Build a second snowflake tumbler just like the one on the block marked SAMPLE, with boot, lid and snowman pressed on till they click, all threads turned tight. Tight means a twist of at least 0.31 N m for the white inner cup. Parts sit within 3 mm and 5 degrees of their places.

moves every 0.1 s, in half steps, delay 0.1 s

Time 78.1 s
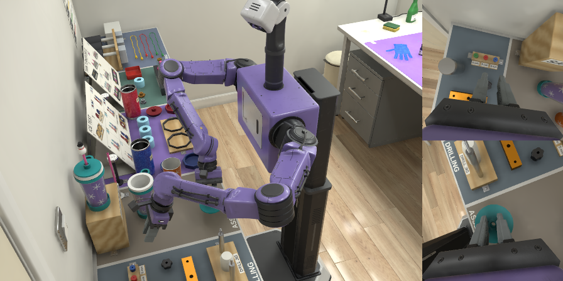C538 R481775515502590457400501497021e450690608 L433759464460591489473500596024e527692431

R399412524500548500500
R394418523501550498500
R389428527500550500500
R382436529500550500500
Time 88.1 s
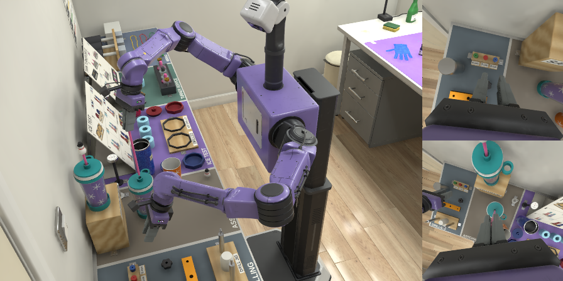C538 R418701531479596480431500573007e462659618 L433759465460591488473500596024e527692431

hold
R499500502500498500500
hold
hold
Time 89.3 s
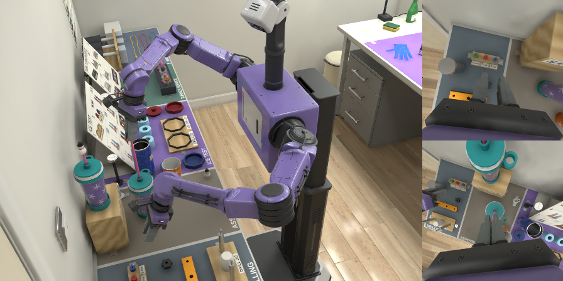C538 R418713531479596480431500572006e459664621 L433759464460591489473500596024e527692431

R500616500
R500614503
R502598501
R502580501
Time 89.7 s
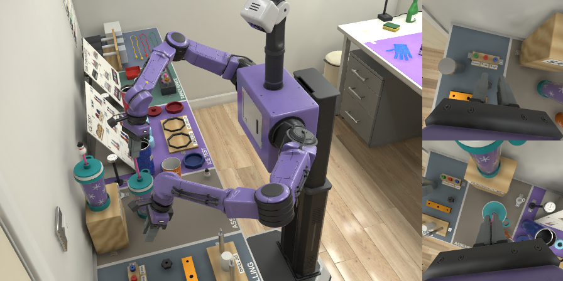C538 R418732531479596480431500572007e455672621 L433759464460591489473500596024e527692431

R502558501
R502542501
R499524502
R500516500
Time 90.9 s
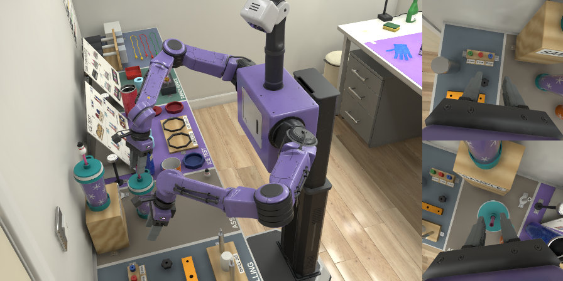C538 R418747531479596480431500572034e452678621 L435760471459591493483500598046e527692431

R500496500 L545522627502554501500
R500476500499502502500 L545522627502554501500
R500450500499504502500 L547522628501556498500
R495416506499508502500 L548522629501556498500
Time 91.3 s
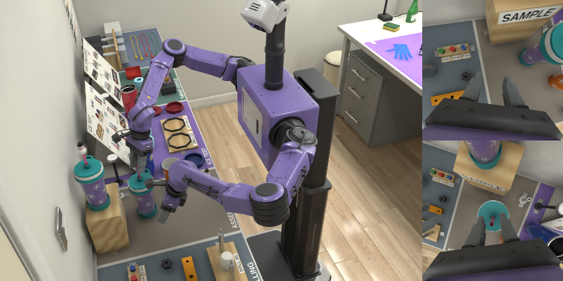C538 R418746531479596480431500572034e452677621 L443764493458590506515500599046e524693432

R487396518499512502500 L548520629501556498500
R466400544498518506500 L548520629502554501500
R444420570498524506500 L547520628502554501500e442514535
R426452592496528507500 L548522629502554501500
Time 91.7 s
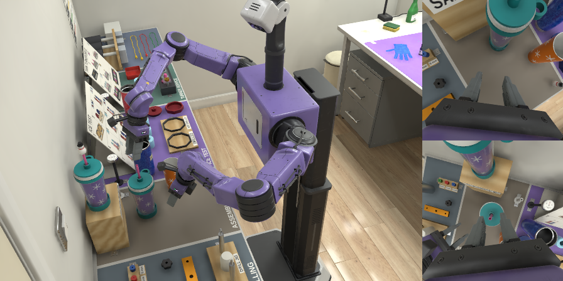C538 R416729534476595480436500577034e456671624 L451767516463591520547500588046e515693437

R418470601496528507500 L547522628500556500500
R417482605496528507500 L548522626500556500500
R416484607496528507500 L548522626503556500500
R417484605496530507500 L549520625503554500500
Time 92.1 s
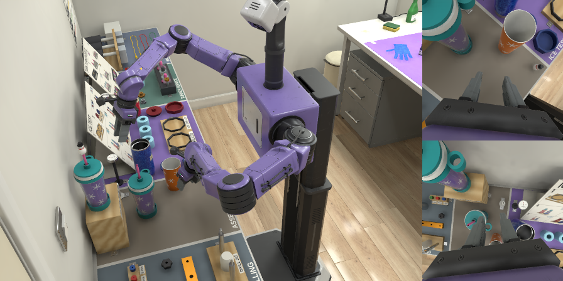C538 R402722551468593483450499586034e458669635 L460772538471591531574500568046e503695446

R418484604496530507500 L549522625503554500500
R424484593498526506500 L550520623500554500500
R435486581498522506500 L549522622502554501500
R453490559499516504500 L545526614502552501500
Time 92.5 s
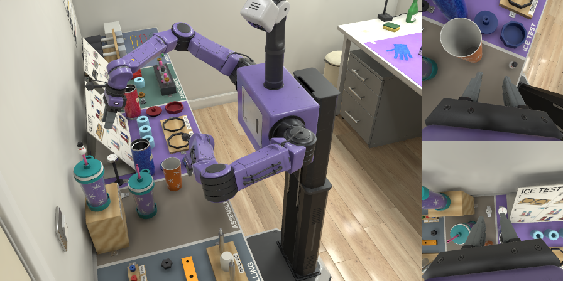C538 R388720569462591486466500594034e460671642 L469775560483590539592500540046e491698461

R469494540499512504500 L540530599503546500500
R487496518 L527534567500534500500
R495498506 L516534537500520500500
L505528512502510501500
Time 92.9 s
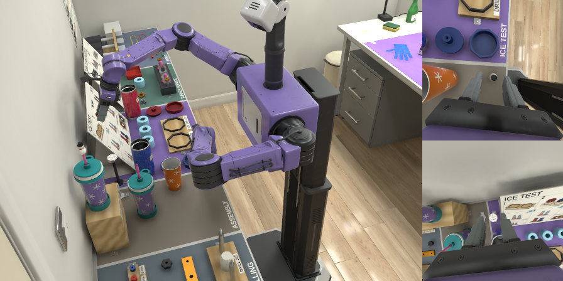C538 R381718577459591489473500596034e461671645 L476781579495590543599500512046e484702476

L502520501
L498512499
L498506499500500500500
hold
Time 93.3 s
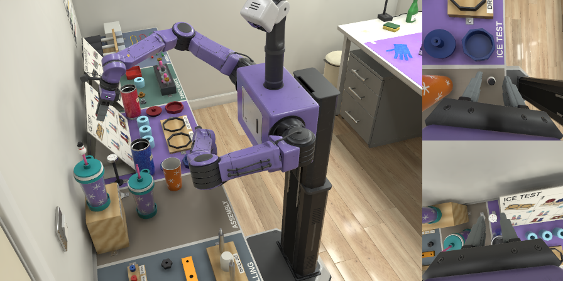C538 R381718577459590489474500596034e461671645 L477785580497590543600500507046e484705478

hold
L500500500
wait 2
L502522501
L504544501500502500500
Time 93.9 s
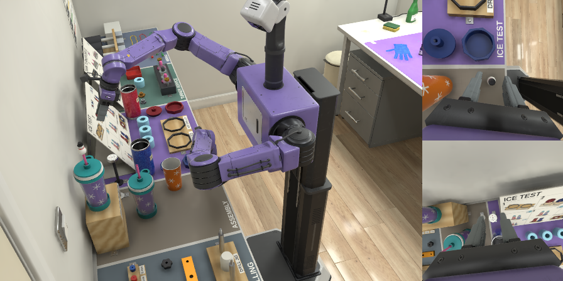C538 R381718577459590489474500596034e461671645 L477785580497590543600500507046e484705478

L504564501
L503566500
L501552498
L501536498
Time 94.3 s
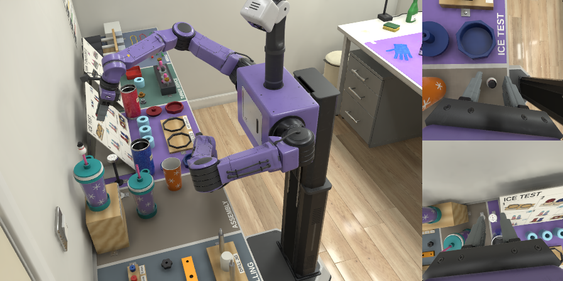C538 R381718577459590489474500596034e461671645 L477794581497590543600500506046e484710480

L500520500
L500512500
L500506500
hold
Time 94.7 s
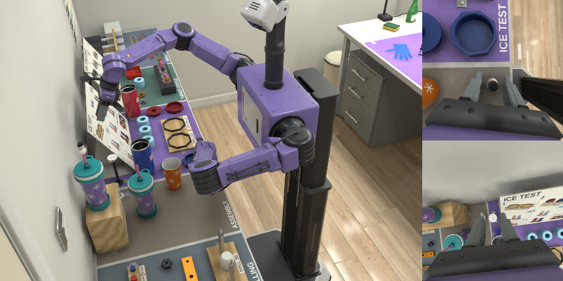C538 R381718577459590489474500596034e461671645 L477799580497590543600500506046e484713481

hold
L500500500500500500460
L500500500500500500460
L500500500500500500466
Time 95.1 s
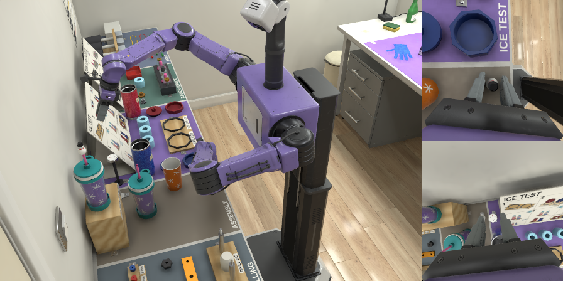C538 R381718577459590489474500596034e461671645 L477800580497590543600500507025e484713481

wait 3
L501476498500496500500
L497448497500490500500
L491412492500482500500
L483390486500474500500
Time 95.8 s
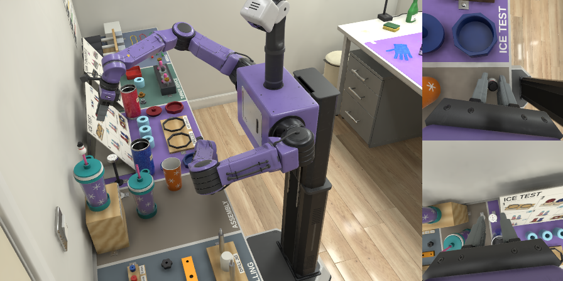C538 R381718577459590489474500596034e461671645 L477796580496590543600500509024e484711480

L469380474500468500500
L456382463500462500500
L439394449500456500500
L429406438498452499500
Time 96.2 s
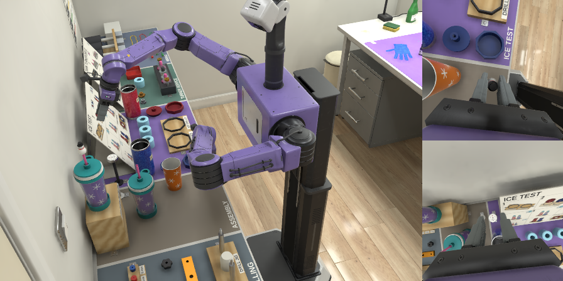C538 R381718578459590489474500596034e461671645 L473776576488590542596500526024e485700474

L420418427498450499500
L415424424498450499500
L412426421500450500500
L413428420500450500500
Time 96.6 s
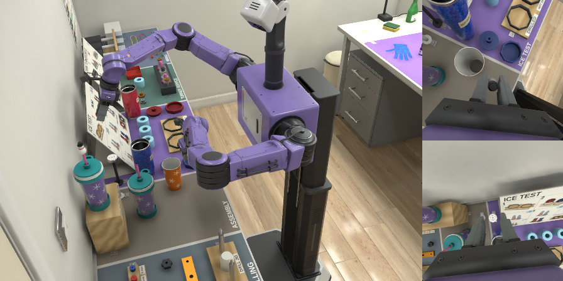C538 R381718577459590489474500596034e461671645 L459761565477590537584500554024e490691465

L412428418500448500500
L413430420500448500500
L413428420500448500500
L415428421499450502500
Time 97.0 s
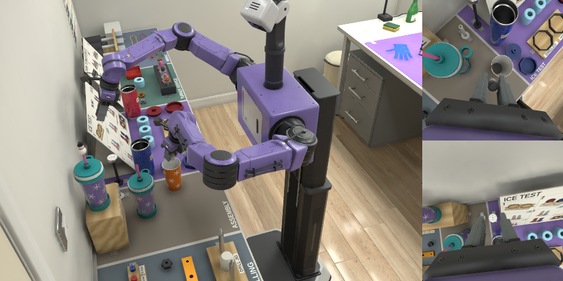C538 R381718577459590489474500596034e461671645 L444748550467590528564499577024e495685459

L419432422499452502500
L427440428497456500500
L444460445500466500500
L463482463500476500500
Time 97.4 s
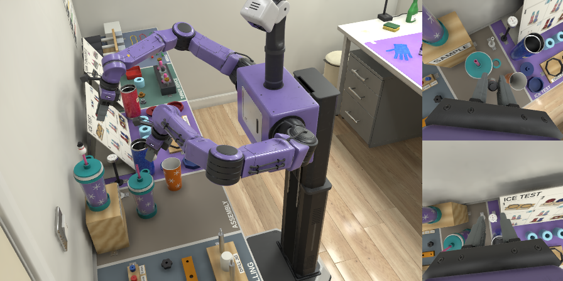C538 R381718577459590489474500596034e461671645 L430736536460590517539499592024e498679457

L481502482500486500500
L491510492
L498510499
L500508500
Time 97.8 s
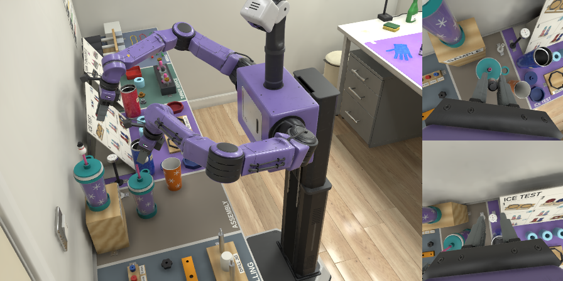C538 R381718577459590489474500596034e461671645 L425734532459590513528499596024e498678458

hold
hold
hold
L484502500
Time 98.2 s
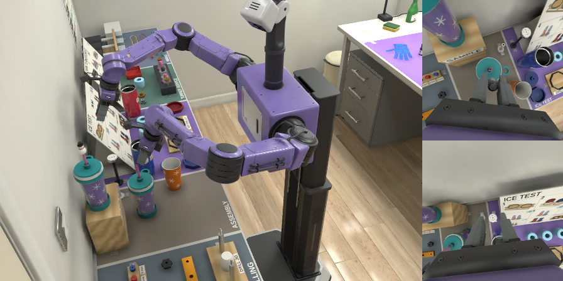C538 R381718577459590489474500596034e461671645 L424735532459590512528499596024e497679458

L467504501
L455508501499498502500
L456510502
L470516501
